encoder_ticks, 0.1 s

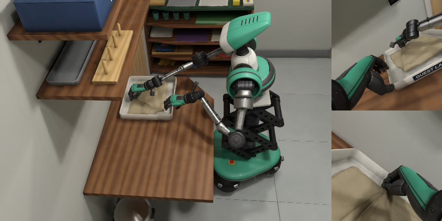R joints 75 -4 -62 43 1 -41 59, 776 54 30, 44 6 -90, 89 9 44, 0, tips 15 58 118, 23 48 123, 5 46 124, -13 47 122, -28 49 109. L joints 13 48 -7 143 23 -71 45, 485 193 109, 34 -14 -93, -94 0 -35, 48, tips 15 -15 125, 21 -79 126, 4 -78 125, -13 -79 121, -28 -81 110. Torso joints 177. Base. Camera 246 1625 1552, 14 -69 -71, -99 -12 -7
2903,2006,1338,2535,2062,1584,2721,0,15,58,118,23,48,123,5,46,124,-13,47,122,-28,49,109,2191,2594,1963,3672,2305,1238,2559,48,15,-15,125,21,-79,126,4,-78,125,-13,-79,121,-28,-81,110,177,0,0,2048

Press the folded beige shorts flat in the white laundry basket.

2903,2005,1339,2534,2061,1585,2721,0,18,71,110,20,38,119,5,41,121,-13,47,122,-28,49,109,2191,2594,1963,3672,2306,1237,2559,49,15,-15,125,21,-79,126,4,-78,125,-13,-79,121,-28,-81,110,177,0,0,2048
